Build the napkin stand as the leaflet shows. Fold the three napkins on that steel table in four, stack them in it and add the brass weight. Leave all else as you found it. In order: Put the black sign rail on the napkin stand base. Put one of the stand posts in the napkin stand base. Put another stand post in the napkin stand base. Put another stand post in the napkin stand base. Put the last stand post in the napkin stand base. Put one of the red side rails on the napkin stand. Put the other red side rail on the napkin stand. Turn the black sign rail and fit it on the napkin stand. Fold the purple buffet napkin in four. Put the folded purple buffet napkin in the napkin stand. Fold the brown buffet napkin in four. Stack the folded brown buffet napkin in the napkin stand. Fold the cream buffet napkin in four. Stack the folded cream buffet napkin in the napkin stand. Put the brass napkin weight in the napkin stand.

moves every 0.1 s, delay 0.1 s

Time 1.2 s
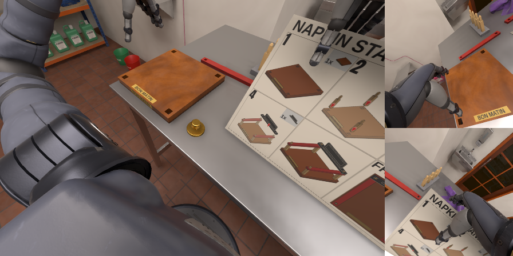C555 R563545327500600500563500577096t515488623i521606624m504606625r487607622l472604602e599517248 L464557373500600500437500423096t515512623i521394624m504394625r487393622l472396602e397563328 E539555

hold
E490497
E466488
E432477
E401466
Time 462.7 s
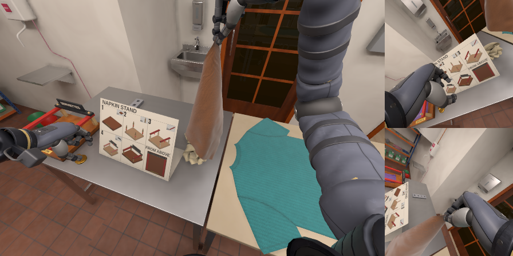C545 R514533357480593532450463578000t514541625i517552626m506545562r490543556l478542551e576566329 L417600324505598517473517405020t515478624i515428626m506457574r490460566l479461559e360566229 E485545

hold
Le501509501
Le503518503
Le503522502
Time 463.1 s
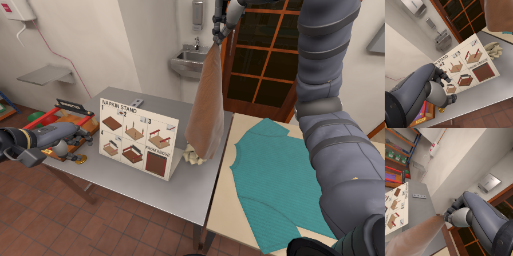C545 R514533357480593532450463578000t514541625i517552626m506545562r490543556l478542551e576566329 L417600324505598517473517405020t515478624i515428626m506457574r490460566l479461559e360567229 E485545

Le504521503
Le504521503
Le506524505
Le508527506
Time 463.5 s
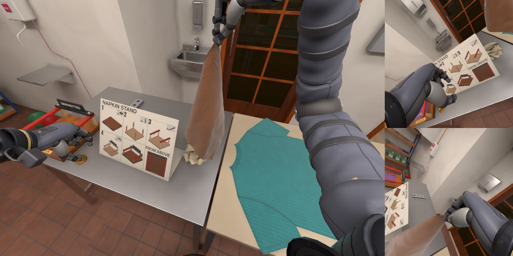C545 R514533357480593532450463578000t514541625i517552626m506545562r490543556l478542551e576567329 L417600324505598517473517405020t515478624i515428626m506457574r490460566l479461559e361577230 E485545

Le510530507
Le512532508
Le515534510
Le519536512
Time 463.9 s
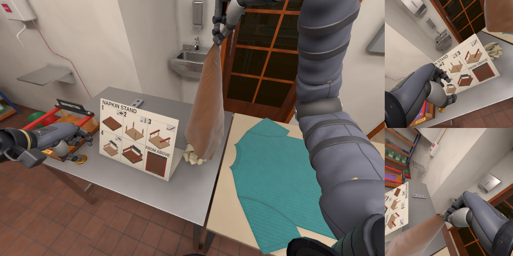C545 R514533357480593532450463578000t514541625i517552626m506545562r490543556l478542551e576567329 L417600324505598517473517405020t515478624i515428626m506457574r490460566l479461559e366589233 E485545

Le522537514
Le525536516
Le529535518
Le532533519
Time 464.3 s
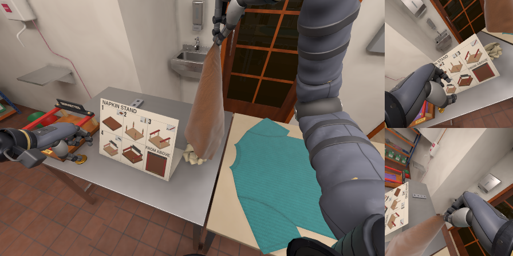C545 R514533357480593532450463578000t514541625i517552626m506545562r490543556l478542551e576567329 L417600324505598517473518405020t515478624i515428626m506457574r490460566l479461559e375605238 E485545

Le534530521
Le536527522
L500500500e536523522
Le524513514
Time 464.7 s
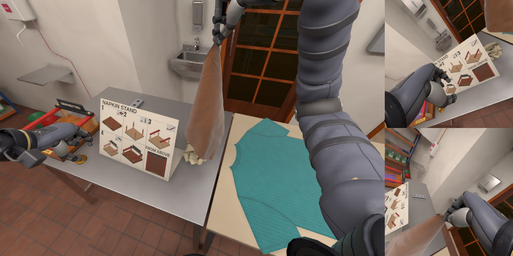C545 R514533357480593532450463578000t514541625i517552626m506545562r490543556l478542551e576567329 L417600324505598517473518405020t515478624i515428626m506457574r490460566l479461559e390619247 E485545

hold
hold
hold
L500500500
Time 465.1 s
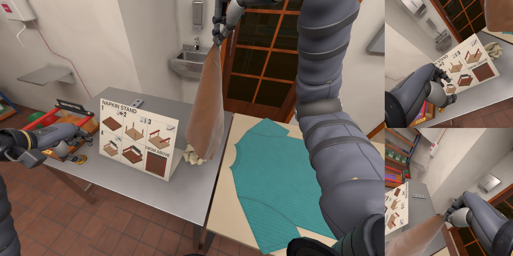C545 R514534357480593531450463578000t514541625i517552626m506545562r490543556l478542551e576567329 L417600324505598517473517405020t515478624i515428626m506457574r490460566l479461559e396622250 E485545

hold
B500500500
B497500502
B487500509
